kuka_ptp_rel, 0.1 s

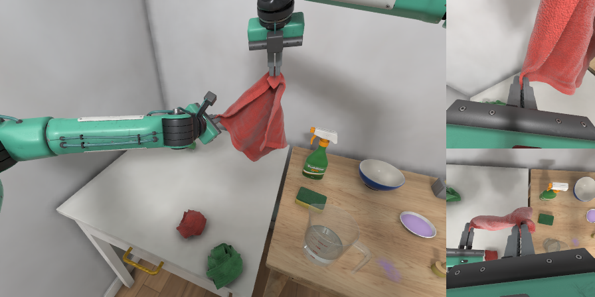R joints 124 6 -104 67 103 -90 55, 691 5 1222, 36 -12 -92, 1 -99 13, 3. L joints 91 49 -95 115 21 -54 42, 712 166 1047, 91 -21 -35, -39 -72 -57, 3. Torso joints 590. Base. Head 12 38. Camera 140 20 1393, 77 16 -62, 21 -98 0

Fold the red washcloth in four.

R: PTP_REL {A1 -0.23, A2 0.55, A3 0.28, A4 1.33, A5 -0.10, A6 0.30, A7 -1.04}
R: GRIP(3.7)
L: PTP_REL {A1 2.55, A2 1.06, A3 -1.58, A4 -0.35, A5 5.68, A6 2.11, A7 -5.87}
L: GRIP(0.7)
